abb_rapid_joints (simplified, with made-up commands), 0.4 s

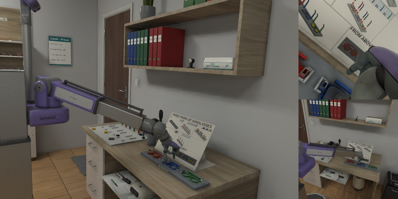R joints 48 74 262 33 -52 -62, 639 -516 49, -1 1 -100, 100 -2 -1, 24, tips 15 18 122, 15 78 123, 7 35 83, -8 31 77, -18 32 67. Torso joints 706. Base. Camera -260 -1534 618, 57 81 -15, 82 -57 4
MoveAbsJ [47.9,74.0,262.0,33.3,-52.2,-62.1], v10, fine, tool0;
g_MoveTo 24.0;
Set_thumb [15.3,17.6,122.5];
Set_index [15.3,77.9,123.3];
Set_middle [6.8,35.1,82.7];
Set_ring [-8.3,30.9,76.5];
Set_little [-17.8,32.5,66.5];
Set_torso [705.6];
Set_base [0.0,0.0,0.0];

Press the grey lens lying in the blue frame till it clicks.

MoveAbsJ [47.8,72.6,268.2,34.0,-51.0,-63.1], v80, fine, tool0;
g_MoveTo 23.7;
Set_thumb [15.1,17.1,122.5];
Set_index [15.3,76.9,123.3];
Set_middle [6.1,36.3,85.7];
Set_ring [-8.4,31.1,77.3];
Set_little [-17.8,32.3,70.5];
Set_base [-0.1,0.0,0.0];
